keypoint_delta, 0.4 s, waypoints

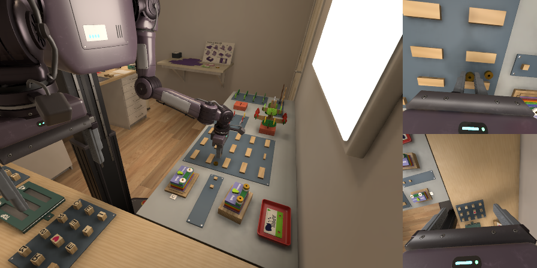R -216 230 231, 0 100 0, -51 0 -86, 110. L 104 564 733, 1 100 0, -37 0 -93, 20. Base. Camera 595, 2 53 85, 100 -3 0

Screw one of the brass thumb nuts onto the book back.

R500500500500500500500500500 L498469498502501506498501493 B500500500
